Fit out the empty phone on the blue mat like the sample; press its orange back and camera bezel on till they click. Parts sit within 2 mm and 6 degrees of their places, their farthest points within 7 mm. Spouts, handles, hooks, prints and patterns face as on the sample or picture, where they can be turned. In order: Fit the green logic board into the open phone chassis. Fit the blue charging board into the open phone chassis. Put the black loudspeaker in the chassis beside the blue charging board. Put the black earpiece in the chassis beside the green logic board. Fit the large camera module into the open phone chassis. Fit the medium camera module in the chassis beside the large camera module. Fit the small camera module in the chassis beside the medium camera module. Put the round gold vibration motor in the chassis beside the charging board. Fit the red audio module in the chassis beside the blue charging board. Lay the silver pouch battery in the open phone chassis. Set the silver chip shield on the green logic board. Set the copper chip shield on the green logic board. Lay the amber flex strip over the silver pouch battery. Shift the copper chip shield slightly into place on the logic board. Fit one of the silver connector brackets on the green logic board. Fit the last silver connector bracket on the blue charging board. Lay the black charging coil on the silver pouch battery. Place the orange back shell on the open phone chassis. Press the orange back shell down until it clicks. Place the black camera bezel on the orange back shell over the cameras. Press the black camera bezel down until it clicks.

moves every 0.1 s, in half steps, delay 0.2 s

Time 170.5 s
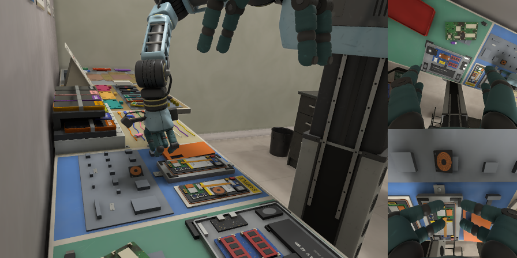C519 R478580419513599506459500591024t519480609i519520609m481520609r481480609e481479476 L516503331500600500431500572112t519566631i519434631m481434631r481566631e585466300

R380498469492500518500e480504459
R383498471494500519500e481506457
R391500473495500518500e483516456
R404506475495500513500
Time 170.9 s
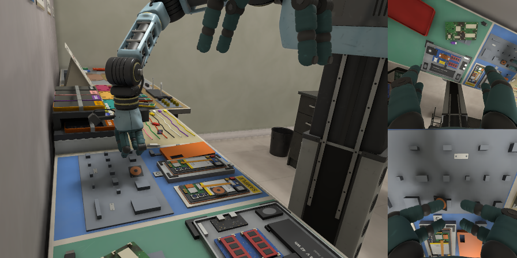C519 R458580414504600501459500591024t519480609i519520609m481520609r481480609e478480470 L517503331500600500431500572112t519566631i519434631m481434631r481566631e585465300

R420516480496500511500
R440528484497500510500
R460536489497500510500
R480536495
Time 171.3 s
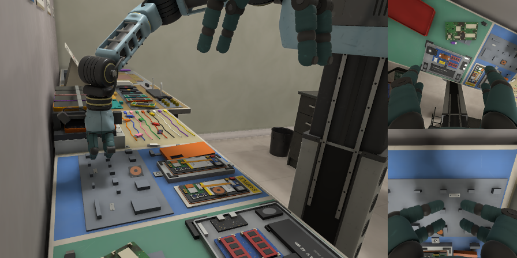C519 R441581410497600499459500591024t519480609i519520609m481520609r481480609e476483463 L517503331500600500431500572112t519566631i519434631m481434631r481566631e585465300

R494530499
R500518500
hold
hold
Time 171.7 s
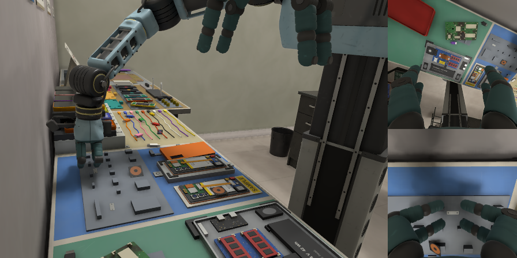C519 R437587408494600498459500591024t519480609i519520609m481520609r481480609e476486460 L516503331500600500431500572112t519566631i519434631m481434631r481566631e585465300

hold
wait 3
R503502499
R503508499
R503514499
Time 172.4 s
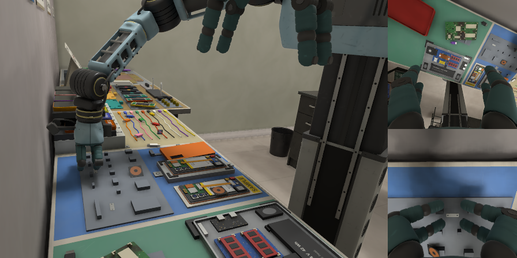C519 R437588409494600497459500591024t519480609i519520609m481520609r481480609e476486460 L517503331500600500431500572112t519566631i519434631m481434631r481566631e585465300

R501516498
R503512499
R503510499
hold
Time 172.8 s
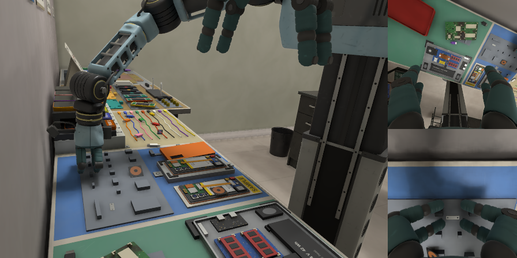C519 R437590408494600497459500591024t519480609i519520609m481520609r481480609e476487459 L517503331500600500431500572112t519566631i519434631m481434631r481566631e585465300

hold
hold
hold
Rt500505500i500495500m500495500r500505500
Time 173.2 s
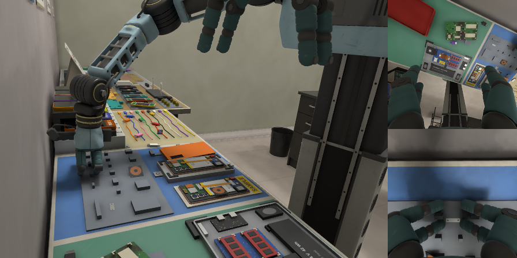C519 R437591408494600497459500591024t519480609i519520609m481520609r481481609e477488458 L517503331500600500431500572112t519566631i519434631m481434631r481566631e585465300

hold
Rt500505500i500495500
Rt500504500i500496500m500496501r500504501
Rt500501499i500498498m500498499r500502499
Rt500501498i500498498m500497498r500503498
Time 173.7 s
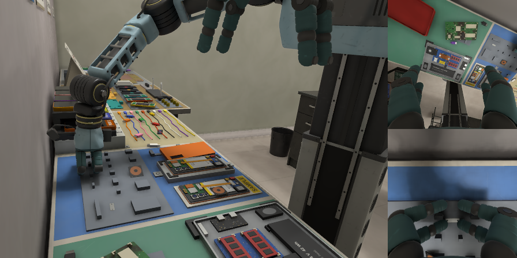C519 R437591408494600497459500591012t519486609i519514609m481515609r481485609e477488458 L517503331500600500431500572112t519566631i519434631m481434631r481566631e585465300

Rt500500499
hold
hold
Rm500497499
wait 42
R502496501
R503488499
R504474500
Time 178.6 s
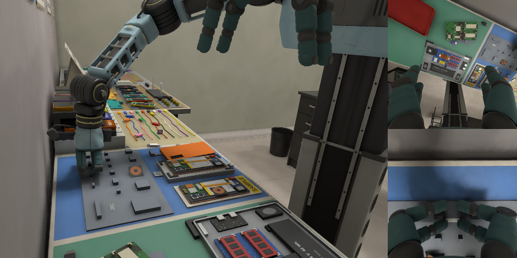C519 R437591408494600498459500591010t519487608i519513607m481515609r481485608e477488458 L517503331500600500431500572112t519566631i519434631m481434631r481566631e585465300

R509456500
R519448504
R531446506
R548456509
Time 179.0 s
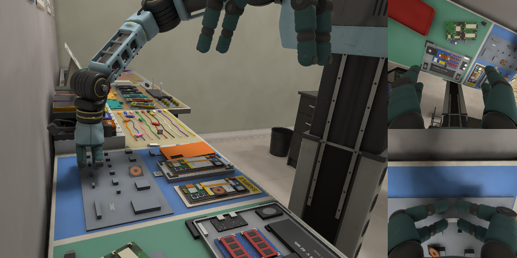C519 R438586408493600497459500591010t519487608i519513607m481515609r481485608e476485461 L516503331500600500431500572112t519566631i519434631m481434631r481566631e585465300

R565468511
R582480514
R599490519
R613496523500498500500
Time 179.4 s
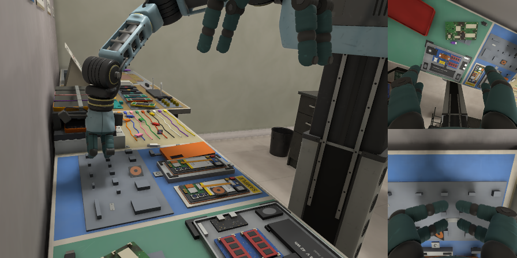C519 R445580410493600497459500591010t519487608i519513607m481515609r481485608e477482467 L517503331500600500431500572112t519566631i519434631m481434631r481566631e585465300

R622500523
R628500522
R630500523
R627500523
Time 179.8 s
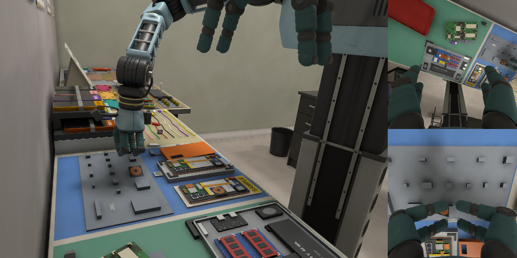C519 R466580414492600497459500591010t519487608i519513607m481515609r481485608e481479476 L517503331500600500431500572112t519566631i519434631m481434631r481566631e585465300

R621502522499498497500
R607508519
R586518514
R560524511
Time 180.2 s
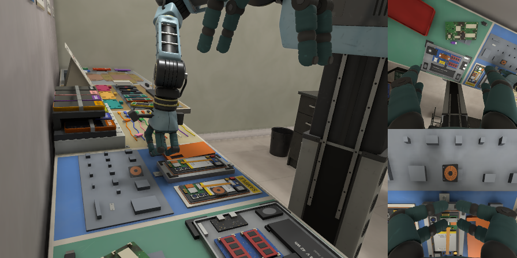C519 R484580418493600497458500591010t519487608i519513607m481515609r481485608e483478480 L517503331500600500431500572112t519566631i519434631m481434631r481566631e585465300

R534526505
R515522502e493510484
hold
hold
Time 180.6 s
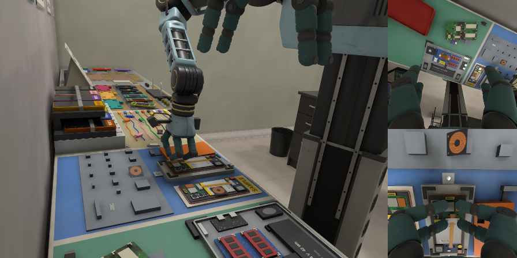C519 R493584420494600497458500591010t519487608i519513607m481515609r481485608e484481479 L517503331500600500431500572112t519566631i519434631m481434631r481566631e585465300

hold
R502498501
hold
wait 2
R502500501502500501500
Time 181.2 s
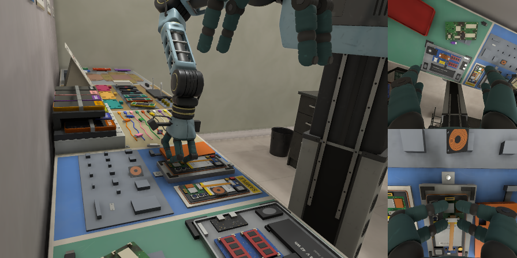C519 R493585420494600497458500591010t519487608i519513607m481515609r481485608e483481479 L517503331500600500431500572112t519566631i519434631m481434631r481566631e585465300

R501502503
R501504503502502501500
R501504503
R502504501
R502506501
hold
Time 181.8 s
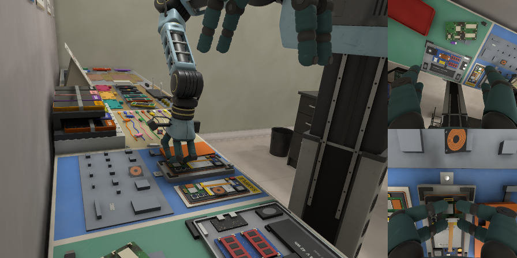C519 R493586420493600498459499591010t519487608i519513607m481515609r481485608e483481478 L517503331500600500431500572112t519566631i519434631m481434631r481566631e585465300

hold
hold
hold
hold
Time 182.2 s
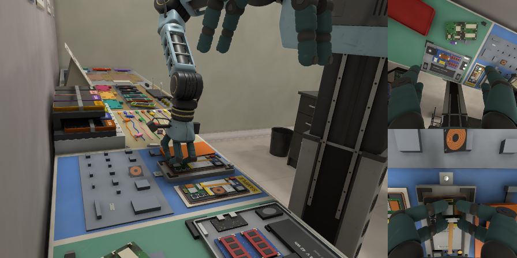C519 R493586420493600498459499591010t519487608i519513607m481515609r481485608e483482478 L517503331500600500431500572112t519566631i519434631m481434631r481566631e585465300

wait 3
Rt500499500i500501500m500498498r500501499
Rt500496501i500504501m500502499r500498500
Rt500493501i500507502m500505500r500495501
Rt500494501i500507502r500495501
Rm500504501
hold
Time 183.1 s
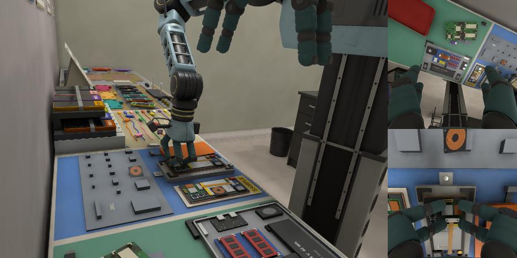C519 R493586420493600498459499591020t519482609i519517608m481518608r481482609e483482478 L517503331500600500431500572112t519566631i519434631m481434631r481566631e585465300

R504492500
R503486499
R499474493501500498500
R493466484502502497500
R483466465504502493500
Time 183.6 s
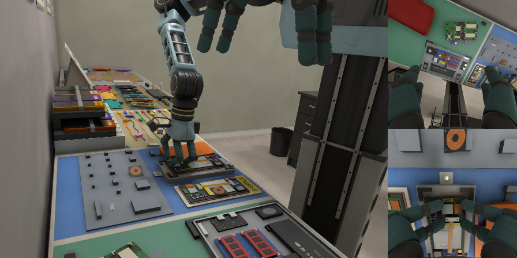C519 R493586420493600498459499591025t519480609i519520609m481521609r481480609e483481478 L517503331500600500431500572112t519566631i519434631m481434631r481566631e585465300

R470472447504502489500
R458484424506502485500
R448490409508504482500
R442496396507504479500 L503500499
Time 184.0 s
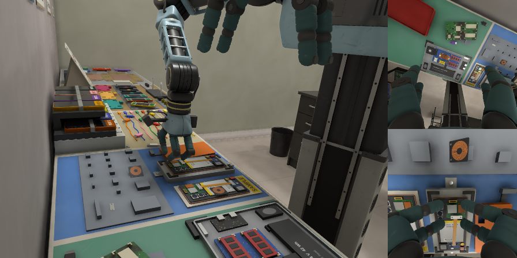C519 R490580414498600500460499591025t519480609i519520609m481521609r481480609e481481475 L517503331500600500431500572112t519566631i519434631m481434631r481566631e585465300

R437496391508504477500e468526390
R438498389508504477500
R438496389508506477500
R443500397507504479500
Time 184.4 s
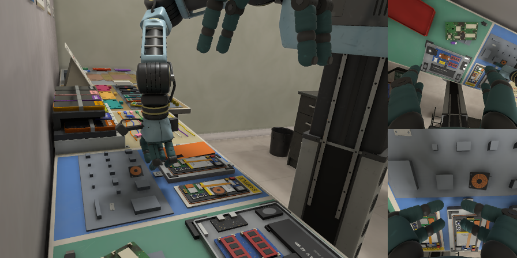C519 R481580400509600505461499592025t519480609i519520609m481521609r481480609e477485463 L516503330500600500431500572112t519566631i519434631m481434631r481566631e585465300

R451506408505504482500
R461516427503504486500
R470528447503504490500
R483532470501502494500
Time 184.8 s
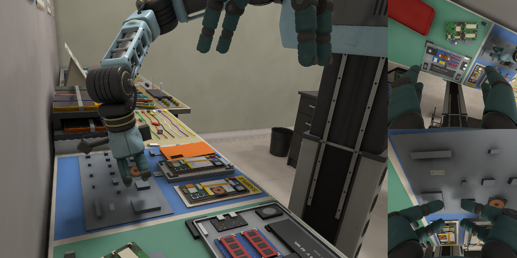C519 R471581380523597510463499593025t519480609i519520609m481521609r481480609e476491438 L516503330500600500431500572112t519566631i519434631m481434631r481566631e585465300

R492530486
R498520496
hold
R502504504
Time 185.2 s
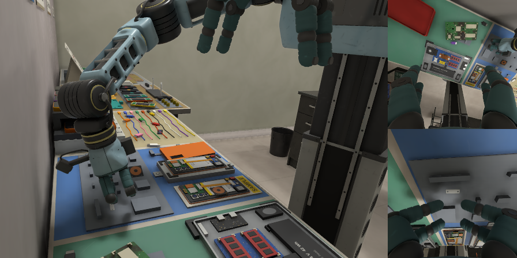C519 R468585375528595510465500594025t519480609i519520609m481521609r481480609e479495430 L517503330500600500431500572112t519566631i519434631m481434631r481566631e585465300

hold
hold
R502498501
hold
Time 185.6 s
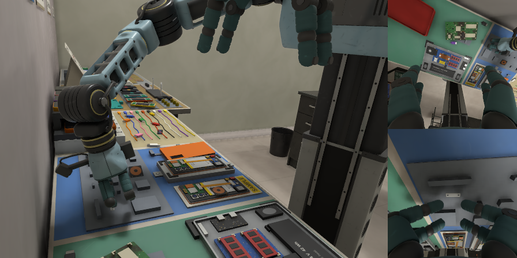C519 R468587375527596510465500594025t519480609i519520609m481521609r481480609e479495431 L517503330500600500431500572112t519566631i519434631m481434631r481566631e585465300

hold
R502504501
R500510500
R500514500
R501516498
R503514499
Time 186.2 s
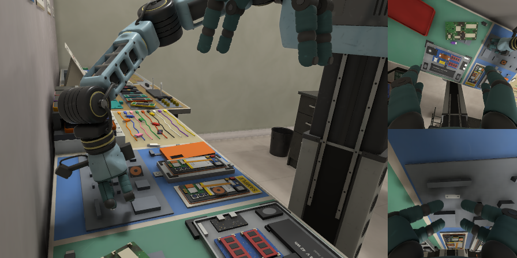C519 R467588375527596510465500594025t519480609i519520609m481521609r481480609e479495430 L517503331500600500431500572112t519566631i519434631m481434631r481566631e585465300

R503510499
hold
R502502501
hold
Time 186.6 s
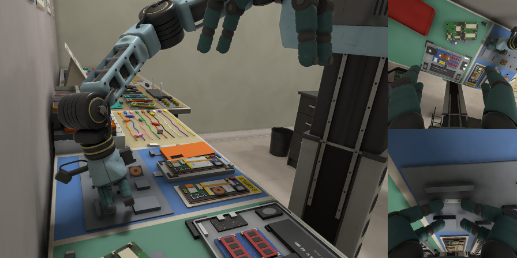C519 R467590375527596510465500594025t519480609i519520609m481521609r481480609e480497428 L517503331500600500431500572112t519566631i519434631m481434631r481566631e585465300

hold
Rt500505500i500495500m500495500r500505500
hold
Rm500495500r500505500
Rt500504501i500496501m500495500r500505500
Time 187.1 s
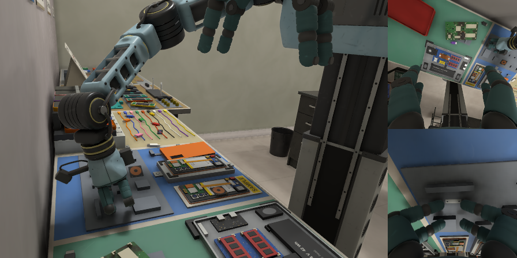C519 R467590374527596510465500594018t519483608i519517608m481518609r481483609e480497428 L517503330500600500431500572112t519566631i519434631m481434631r481566631e585465300

Rt500500501i500499500m500499499r500501499
Rt500501499i500497499m500497498r500503498
Ri500497498
Rt500502499r500503499
R503496502i500497499
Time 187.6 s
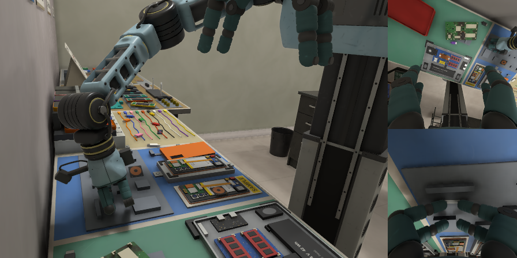C519 R467590374527596510465500594015t519485608i519515608m481514608r481487608e480497428 L517503330500600500431500572112t519566631i519434631m481434631r481566631e585465300

R503488502
R506472506
R510454510r500499501
R521448519
R533452530501498498500r500499500
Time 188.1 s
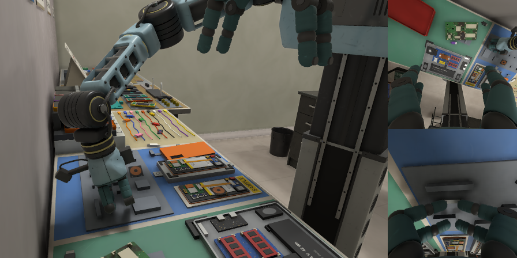C519 R467588375527596510465500594015t519485609i519515609m481512607r481489607e479495431 L516503330500600500431500572112t519566631i519434631m481434631r481566631e585465300

R548464545
R564478561501496498500
R579488577
R590496588501496498500
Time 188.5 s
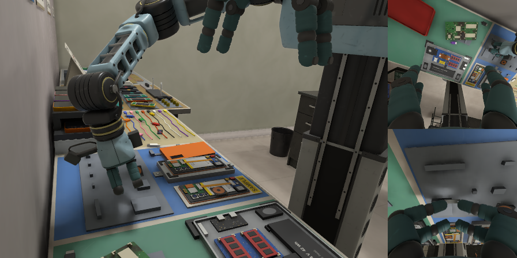C519 R472581379527596510464500593015t519485609i519515609m481512607r481488608e476491438 L517503331500600500431500572112t519566631i519434631m481434631r481566631e585465300

R598498595i500496498m500499500r500501500
R601500598501496498500e508478580
R602500599501496498500
R602500599501496498500
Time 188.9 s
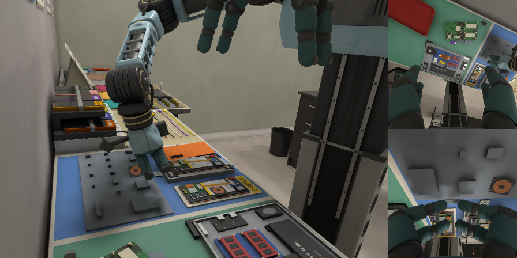C519 R487579394526596511462500593015t519485609i519515609m481512607r481488608e476487456 L517503331500600500431500572112t519566631i519434631m481434631r481566631e585465300

R602498599501496498500
R602498599501496498500
R600500596501496498500
R596500594
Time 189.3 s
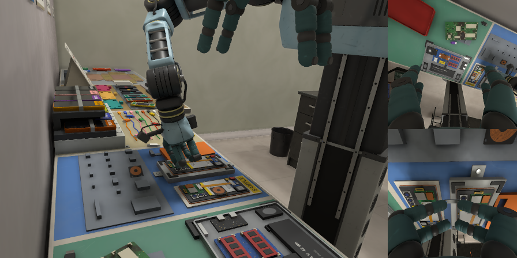C519 R503580411526596511460500592015t519485609i519515609m481511607r481489607e479484469 L517503331500600500431500572112t519566631i519434631m481434631r481566631e585465300

R586504583i500497498m500501500r500499500
R574510572503498499500
R555516549
R532520529
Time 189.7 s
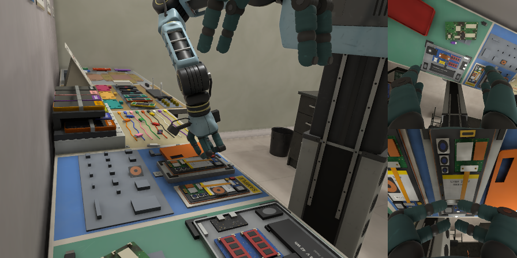C519 R516580425526596512458500591015t519485609i519515609m481511607r481489607e483482477 L517503331500600500431500572112t519566631i519434631m481434631r481566631e585465300

R516518512
R505512503
hold
hold
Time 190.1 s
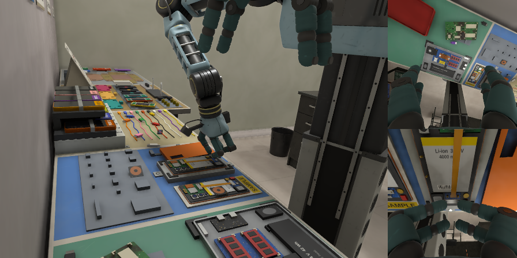C519 R523583432526596513458499591015t519485609i519515609m481512607r481488608e484483479 L517503331500600500431500572112t519566631i519434631m481434631r481566631e585465300

hold
hold
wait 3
R502502501
R502504501
